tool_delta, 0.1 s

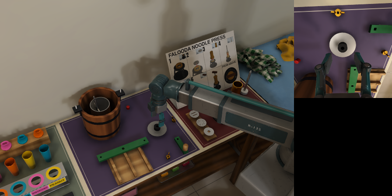R 64 1147 933, 0 100 0, 48 0 -87, 56. Base. Camera 1234, 1 73 68, 100 -1 0

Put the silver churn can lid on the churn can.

R502499517 B500500500
